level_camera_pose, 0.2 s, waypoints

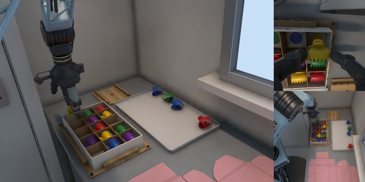R -274 427 759, -6 99 9, -53 -10 84, 43, tips 0 -35 176, 30 120 161, 0 32 178, -30 121 161. Base. Camera 527, -4 46 89, 100 8 0
R432607440494599509447490584043t500500500i500500500m500500500r500500500 B500500500

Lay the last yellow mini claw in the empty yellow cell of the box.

R431607439492599511447487584041t500501499i500500499m500498500r500501499
